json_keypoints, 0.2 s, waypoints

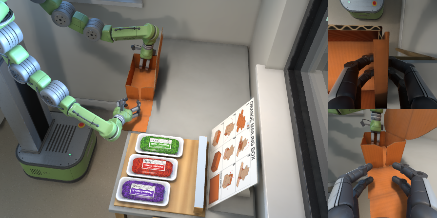R 589 -146 839, 18 94 -28, 98 -19 1, 44, tips 18 -30 147, 18 31 147, -18 31 147, -18 -31 147. L 595 197 798, -16 4 -99, 0 100 4, 3, tips 18 4 144, 18 -15 144, -18 -14 143, -18 5 145. Base. Camera 888 -1263 2104, -8 66 -75, 99 13 1
{"right": {"points": [567.3, -258.7, 872.7, 557.8, -139.5, 838.9, 621.0, -151.8, 839.4], "thumb": [18.0, -29.7, 146.7], "index": [18.4, 30.7, 146.9], "middle": [-18.4, 31.2, 146.9], "ring": [-18.4, -30.7, 146.5]}, "left": {"points": [614.4, 192.0, 916.5, 595.2, 208.0, 798.6, 595.2, 185.1, 797.7], "thumb": [18.3, 4.3, 144.5], "index": [18.4, -14.7, 144.2], "middle": [-18.4, -14.2, 143.2], "ring": [-18.4, 4.7, 144.9]}, "base": [0.0, 0.0, 0.000]}

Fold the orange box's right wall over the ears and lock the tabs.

{"right": {"points": [520.1, -289.6, 864.1, 537.2, -171.3, 834.6, 588.6, -191.5, 834.9], "thumb": [18.0, -24.6, 146.8], "index": [18.4, 25.2, 146.9], "middle": [-18.4, 25.2, 146.9], "ring": [-18.4, -25.7, 146.5]}, "left": {"points": [614.0, 192.1, 903.1, 589.2, 206.8, 786.1, 589.1, 186.8, 785.4], "thumb": [18.2, -16.4, 131.2], "index": [18.4, 16.2, 126.8], "middle": [-18.4, 13.7, 128.2], "ring": [-18.4, -26.5, 122.6]}, "base": [0.1, 0.0, 0.000]}
